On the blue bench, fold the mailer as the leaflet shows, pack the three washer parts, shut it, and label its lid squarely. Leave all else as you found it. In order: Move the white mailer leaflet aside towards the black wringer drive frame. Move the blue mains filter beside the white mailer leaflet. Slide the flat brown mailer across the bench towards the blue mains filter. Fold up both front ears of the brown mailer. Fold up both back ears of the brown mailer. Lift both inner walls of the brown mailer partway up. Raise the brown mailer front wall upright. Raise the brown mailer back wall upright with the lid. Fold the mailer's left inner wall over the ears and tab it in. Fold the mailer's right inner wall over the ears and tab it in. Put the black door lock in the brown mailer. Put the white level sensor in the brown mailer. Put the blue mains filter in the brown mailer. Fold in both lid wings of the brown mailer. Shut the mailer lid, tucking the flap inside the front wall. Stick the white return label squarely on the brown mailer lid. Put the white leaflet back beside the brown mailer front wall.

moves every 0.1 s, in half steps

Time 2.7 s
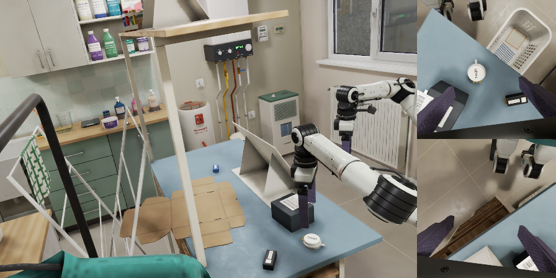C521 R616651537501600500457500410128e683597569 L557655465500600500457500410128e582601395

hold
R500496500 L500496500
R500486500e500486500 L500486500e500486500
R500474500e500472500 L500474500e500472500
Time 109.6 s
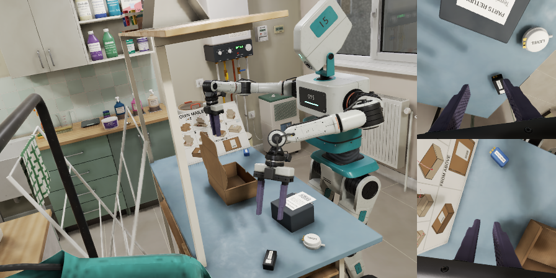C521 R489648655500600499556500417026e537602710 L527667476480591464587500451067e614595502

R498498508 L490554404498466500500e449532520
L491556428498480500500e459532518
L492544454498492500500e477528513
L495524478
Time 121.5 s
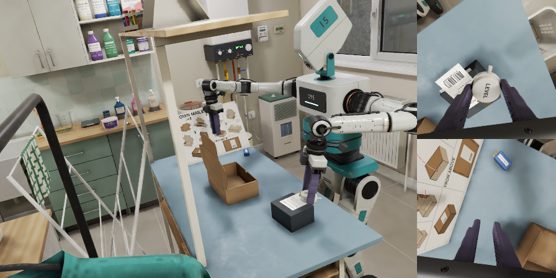C521 R489648655500600500556500417026e537602709 L565661500482598499497498400057e652599493

L472496623504478498500e448474504
L451500620502478500500
L439500617502478500500
L435502613502478500500
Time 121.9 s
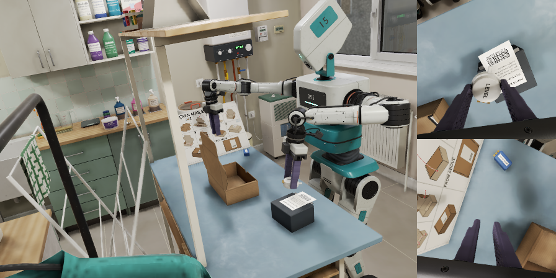C521 R489648655500600500556500417026e537602709 L554661526483599496514499401057e636592495

L435502611502476502500e392466539
L435500611502476502500e394466549
L437498611502478502500e393474561
L433500611502480502500e397484569
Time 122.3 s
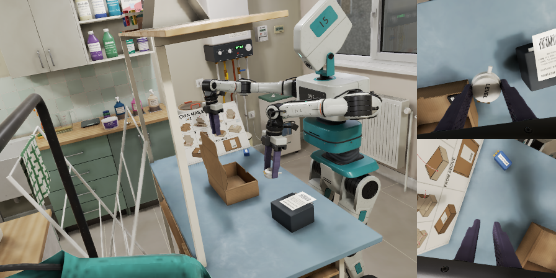C521 R489648655500600500556500417026e537602709 L540661551484598494531499405057e612585506

L431502607502480502500e402486581
L420502596500482502500
L406502584500484502500
L393504569
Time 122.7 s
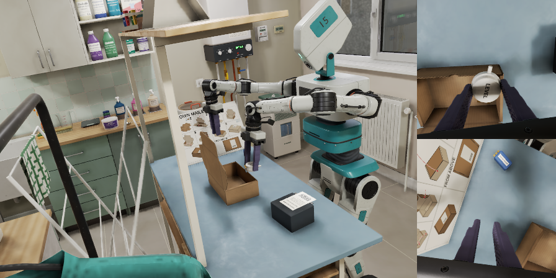C521 R489648656500600500556500417026e537602709 L521662572485599492543499410057e590585526

L388508555502496502500
L396520543
L405534534
L429562523e466550580
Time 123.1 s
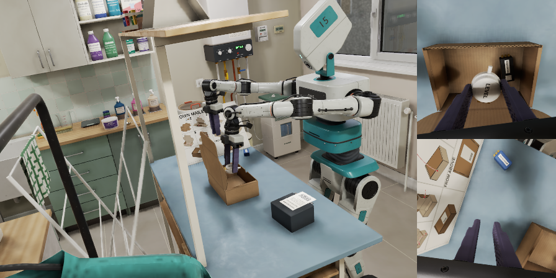C521 R489648656500600500556500417026e537602709 L500668582485599493545500411057e576594548

L458594512
L482598501
L494582494498502502500
L498556492
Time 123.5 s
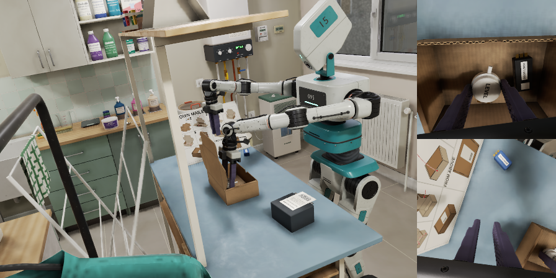C521 R489648655500600500557500417026e537602709 L496687583484598492544500410057e573606556

L500532496500500500512
L500516498
hold
hold
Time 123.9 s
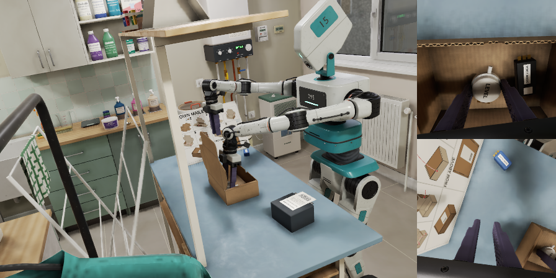C521 R489648655500600500556500417026e537602709 L496690582484598492544500410062e573608557

hold
L500502498
hold
hold
hold
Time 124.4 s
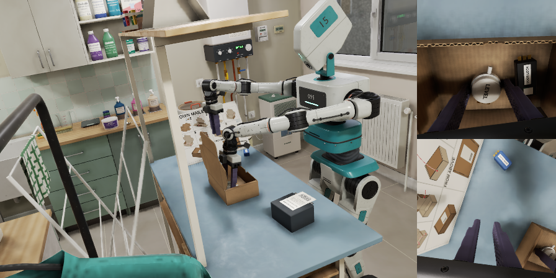C521 R489648655500600500556500417026e537602709 L496690582484598492544500410069e573609556

R523514513496480502538 L500472500
R549528526492460504500 L500440500
R572542539490450504500 L504408496e505442488
R584550544490444504500 L511392487500502500500
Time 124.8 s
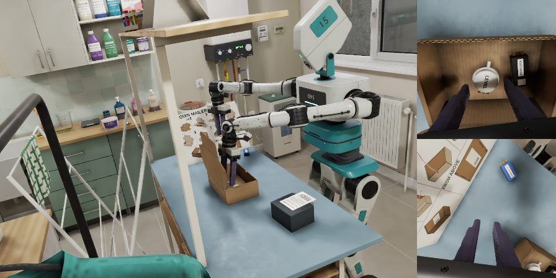C521 R498654661498600495575498434027e543607722 L496678582484598492544500410069e574602555

R590556546490440504500 L532402457500506498500
R590560544490440504500 L555424429502512494460
R586566540490444504500 L568446409502514492460e551458398
R578570539492448502500 L574460401502516490460e562468399
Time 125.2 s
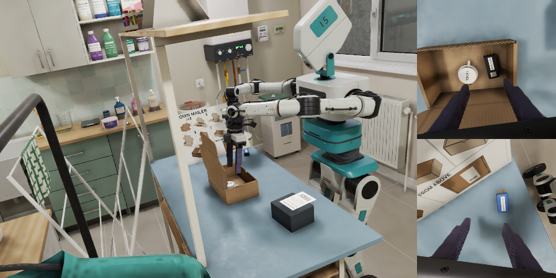C521 R518667670497599487596499473064e559611742 L506660568486599494537499407069e582589537

R559560531494460502500 L578468398502518490500e564480405
R539544520494474502500 L576468398502520490475e568484415
R521524511498488500500 L578470398504518490500e571490423
L576470398503518488500e571494433
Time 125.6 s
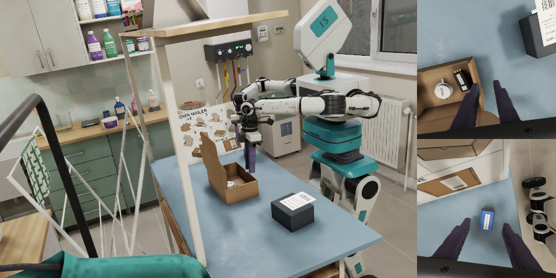C521 R527677675499598483600501495064e570611750 L523653546491600497524499403028e598586517

R500500500500500498500 L570470405502518490500e566496445
L564474415502518490500e558498457
L551480434502516490500
L536486452500514492500
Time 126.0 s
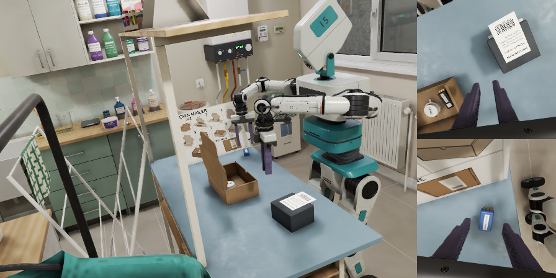C521 R528677675499598482600500495064e570611750 L537647528498600500511500401026e610585507

L517492475
hold
hold
hold
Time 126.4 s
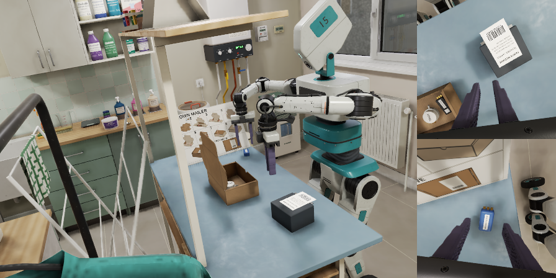C521 R527677676499598483600500495064e570611750 L539646525499600499507500400026e612585506

hold
hold
R500526496
R500550492500498500500
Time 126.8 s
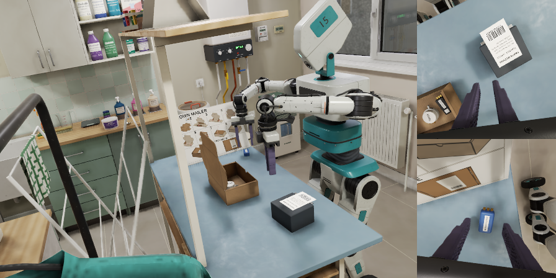C521 R528681675500598483600500495064e569612750 L539646525499600499507499400026e612585506

R498554490
R498548492500500500460
R500532496500500500460
R500514498500500502460
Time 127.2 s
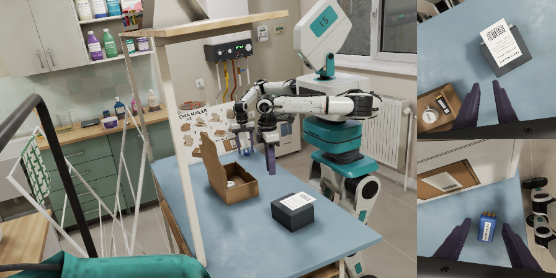C521 R527690673500598483600500496052e567614748 L539646525499600499507499400026e612585506

R500504498
R500502500500500500480
hold
hold
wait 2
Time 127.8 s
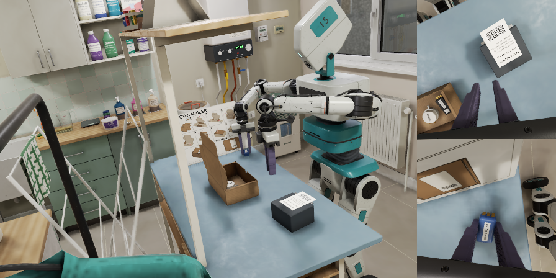C521 R527690673499598483600500496032e567614748 L539646525499600499507499400026e612585506

R500472500
R500438498500504500500
R498406490500520500500
R491390474500536500500e477482487
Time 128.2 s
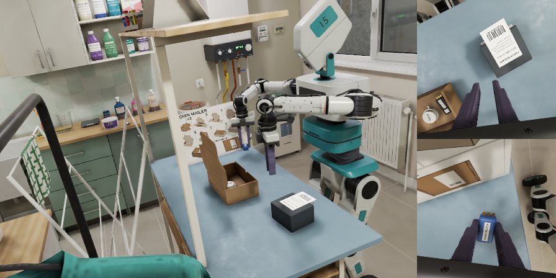C521 R527678673498598483599500489032e568612749 L539646525499600499507499400026e612585506

R479414435500550500500e440488457
R465450397500558498500e406500420
R456478376500562498500e395502393
R454490370500566500500
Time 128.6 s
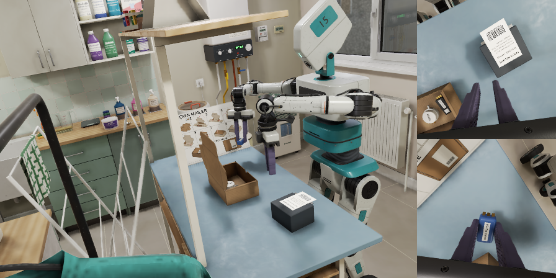C521 R519665649491599486583500444032e545611725 L539646525500600499507499400026e612585506

R454494370498566502500
R454496370498564502500
R454498370498562502500
R454498370498556502500
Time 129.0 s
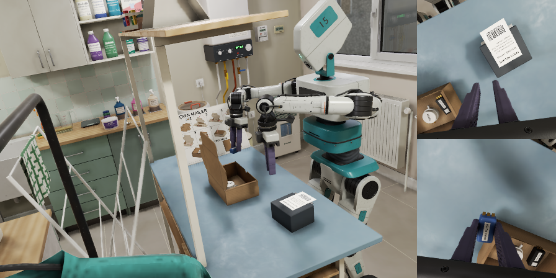C521 R510663624486599492552500415032e535611702 L539646525499600499507499400026e612585506

R456510374498542502500
R459530384498528502500
R470570419e504524420
R482606459498504502500e506542464
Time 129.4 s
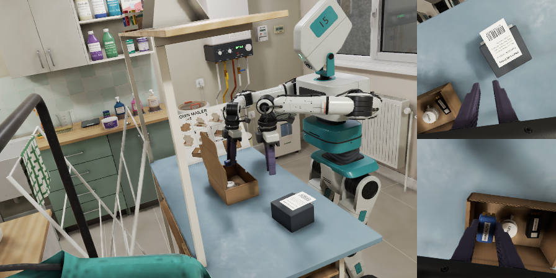C521 R502671600485599496531501405032e533612675 L539646524499600499507499400026e612585506

R491604488e506548494
R496580500e504540504
R498550502
R500528502500500500511
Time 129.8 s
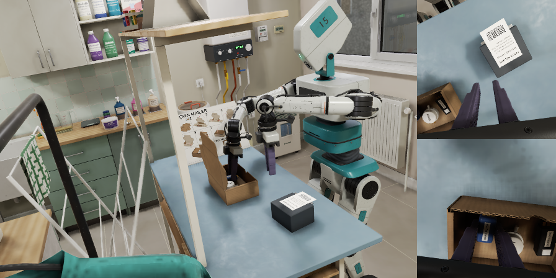C521 R501688598484599495531500405032e534620674 L539646525499600499507499400026e612585506

R500512500
hold
hold
R500502502
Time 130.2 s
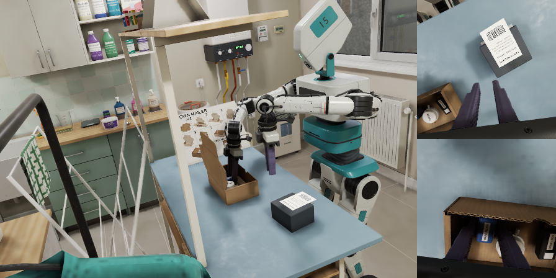C521 R501690598484599495531500405043e534621674 L539646525499600499507499400026e612585506

hold
hold
hold
R500482500 L486504499502518506506
R500462500 L472506497505538514500
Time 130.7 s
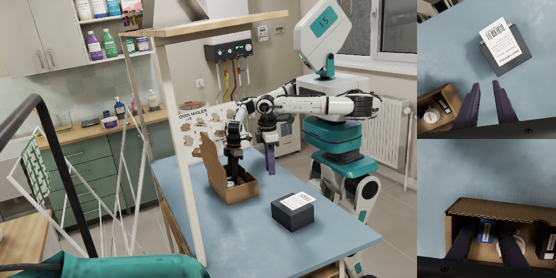C521 R501688598484599495531500405043e534621674 L538646525498600500502500400026e612586506

R500446498 L458508496507548520500
R500436500500498500500 L450510496507552522500e500516494
R498432500500492502500 L446510498507556522500e500518496
R498432502500484502500 L446508498507558524500e492520498
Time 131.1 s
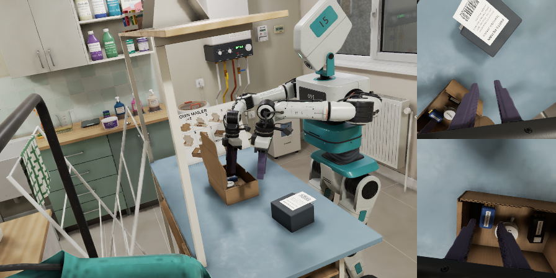C521 R501675598483598494533500406043e533614675 L528648524484598509463503407032e612590504

R492434508502468502500 L446510496507558526500
R487436515502454504489 L446510496507558526500
R477442521502446504500 L446510496505558524500
R471446527504440506500 L446508498505558524500
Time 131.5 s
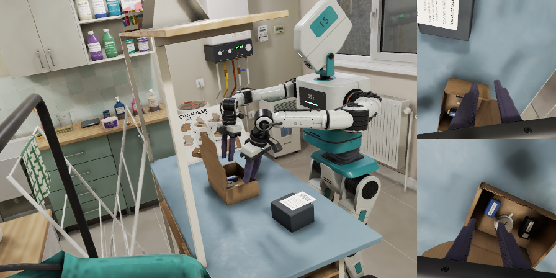C521 R498661601483598490561502421043e533608679 L516650523474593524426497432032e608596506

R467450533504438506500 L446510496505554522500
R467452533504436506500e501472532 L446510498505548520500
R465452534502434506500 L446510506505536516500
R465450534502434506500 L451512516503524512500
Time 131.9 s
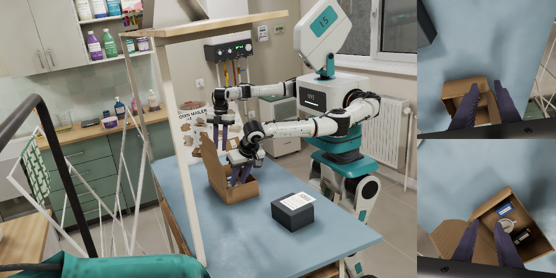C521 R490648610485598483593508465032e533601686 L503653524473588540407488464032e591602519

R465452534504436506500 L461514530500512506500
R463452530504436506500 L470512539
R459454522502440506500 L478512541
R452458510502446506500 L484510539
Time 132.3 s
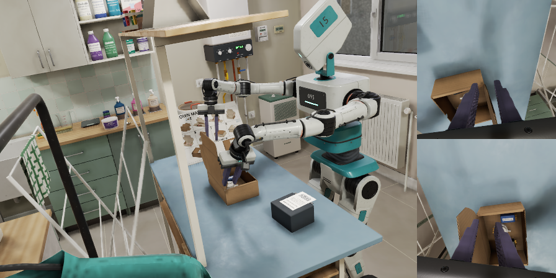C521 R482639615490597480599512506032e533598685 L497655532473587540407486467032e588603523

R450468498502456506500 L487506531
R449478488502466506500 L491504520
R455494484502478504500 L497504512
R465516484
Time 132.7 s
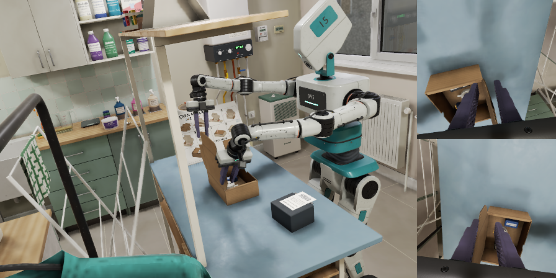C521 R472634614493597478594514532032e536591669 L495657537473587540407486467032e587604524

R471532483
R481544487
R494552490500500502500
R498546496
